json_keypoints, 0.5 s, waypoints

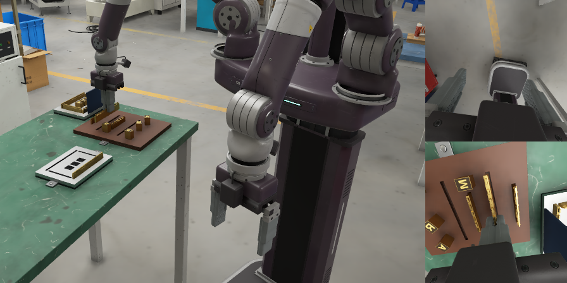R 211 -584 866, 0 0 -100, 34 -94 0, 4. L 484 204 967, 0 0 -100, 0 -100 0, 94. Base. Camera 980 567 1459, -66 -59 -46, -68 73 5
{"right": {"points": [211.3, -583.4, 985.6, 206.9, -572.1, 865.6, 215.1, -595.1, 865.6]}, "left": {"points": [483.9, 203.8, 1087.5, 483.6, 147.0, 967.4, 483.6, 261.0, 967.6]}, "base": [0.0, 0.0, 0.000]}

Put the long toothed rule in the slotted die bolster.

{"right": {"points": [288.9, -544.7, 1011.6, 285.0, -534.7, 891.6, 291.9, -553.9, 891.5]}, "left": {"points": [484.1, 204.3, 1087.3, 483.9, 147.3, 967.3, 483.9, 261.3, 967.3]}}
